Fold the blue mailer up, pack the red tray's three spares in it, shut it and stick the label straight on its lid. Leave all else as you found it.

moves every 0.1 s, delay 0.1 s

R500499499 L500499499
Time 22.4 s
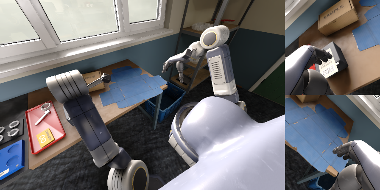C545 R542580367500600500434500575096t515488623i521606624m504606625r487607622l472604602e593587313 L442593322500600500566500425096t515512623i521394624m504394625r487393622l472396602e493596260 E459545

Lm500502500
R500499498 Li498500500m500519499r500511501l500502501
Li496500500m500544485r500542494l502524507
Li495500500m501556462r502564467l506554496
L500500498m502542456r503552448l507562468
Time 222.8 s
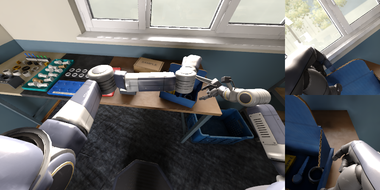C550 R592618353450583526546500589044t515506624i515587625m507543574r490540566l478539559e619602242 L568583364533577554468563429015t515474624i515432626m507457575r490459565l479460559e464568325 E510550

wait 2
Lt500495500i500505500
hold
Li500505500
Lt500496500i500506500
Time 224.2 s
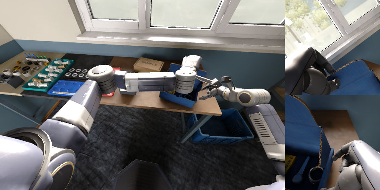C550 R592618353450583526546500589044t515506624i515587625m507543574r490540566l478539559e619602242 L568583364533577554468563429000t515463624i516443625m507457575r490459565l479460559e464568325 E510550

Lt500496500i500499500
Lt500496500
Lt501487495i502514495m500500498r500500499
R499499499 Lt503473486i505528486m500500497r500500497l500500498
Lt505464477i508537477m500500497
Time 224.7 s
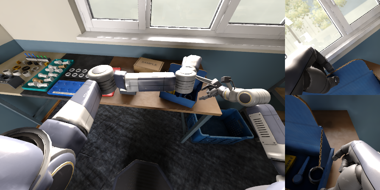C550 R592618353450583526546500589044t515506624i515587625m507543574r490540566l478539559e619602242 L568583364533577554468563429000t516457624i516445625m507457573r490459565l479460559e464568325 E510550

Li508535478m500500497r500500497l501500497
Lt505466479m500500497r500500497
Li508536478m500500497l501499498
Lm500500497r500500497l500500498
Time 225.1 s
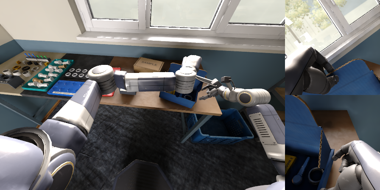C550 R592618352450583526546500589044t515506624i515587625m507543574r490540566l478539559e619602242 L568583364533577554468563429000t516456623i516445625m507456569r490459561l479460555e464568325 E510550

hold
Lm500500497r500499497l500500498
hold
Li508536477m500500497r500499498l500499498
hold
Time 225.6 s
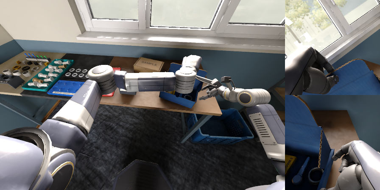C550 R592618353450583526546500589044t515506624i515587625m507543574r490540566l478539559e619602242 L568583364533577554468563429000t516456623i516445625m507456565r490459557l478460552e464568325 E510550

Lm500499497r500499498l500499498
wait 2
L498500498502500499500
L497501496504500498500
L495504493507500497500
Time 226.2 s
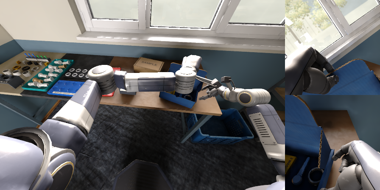C550 R592618353450583526546500589044t515506624i515587625m507543574r490540566l478539559e618602242 L568583363534576556469565431000t516456623i516445625m507455563r490458556l478459551e463569325 E510550

L494507491510500496500
L494507490510500495500
L495507490509500496500
L496507493506500497500t505468481r499499500l500499500
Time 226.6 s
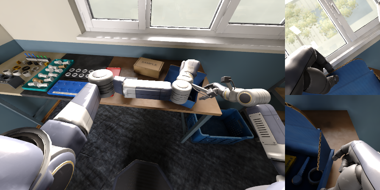C550 R592618353450583526546500589044t515506624i515587625m507543574r490540566l478539559e619602242 L566585360539564566474577442000t516455623i516444625m507455563r490458556l478459551e461574325 E510550

L497506495503500498500
hold
L499500498501500500500
hold
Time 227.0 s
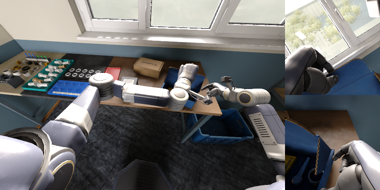C550 R592618353450583525546500589044t515506624i515587625m507543574r490540566l478539559e619602242 L566586359540561568475579444000t516455623i516445625m507455563r489457556l478458551e461576324 E510550

hold
R496500499
R492501500500501500500
R489503500500502500500
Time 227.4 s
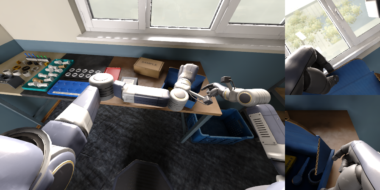C550 R591618353450583526546500589044t515506624i515587625m507543574r490540566l478539559e618602242 L566586359540561568475579444000t516455623i516445625m507455563r489457556l478458551e461576324 E510550

R489504500
R493504500
R496504500
R498507500
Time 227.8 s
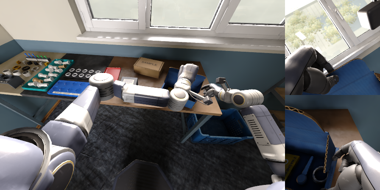C550 R588620353451583526547500588044t515506624i515588625m507543574r490540566l478539559e617604243 L566586359540561568475579444000t516455623i516445625m507455563r489457556l478458551e461576324 E510550

R499509499
R499510499
R498509500500499500500
R498510500e500500500
